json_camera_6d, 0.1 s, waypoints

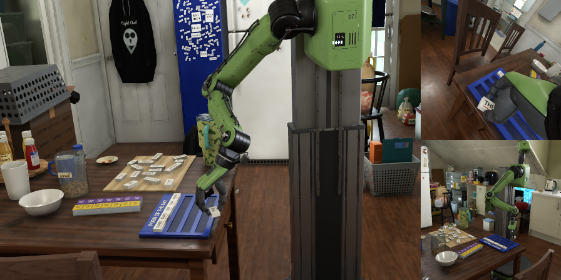R 10 212 1381, 15 95 27, -96 20 -17, 21, tips 15 29 125, 24 65 125, 6 65 125, -10 43 55. Base. Camera 653, -7 -96 -28
{"arm": {"position": [0.010, 0.212, 1.381], "rotation": [0.220, 0.235, -0.947, -0.964, 0.200, -0.174], "gripper": 0.021, "thumb": [0.015, 0.029, 0.125], "index": [0.024, 0.065, 0.125], "middle": [0.006, 0.065, 0.125], "ring": [-0.010, 0.043, 0.055]}, "base": [0.000, 0.000, 0.000]}

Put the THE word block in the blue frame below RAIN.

{"arm": {"position": [-0.061, 0.204, 1.364], "rotation": [0.046, 0.306, -0.951, -0.999, 0.019, -0.042], "gripper": 0.007, "thumb": [0.015, 0.041, 0.122], "index": [0.022, 0.060, 0.124], "middle": [0.006, 0.059, 0.123], "ring": [-0.010, 0.043, 0.055]}, "base": [0.000, 0.000, 0.000]}
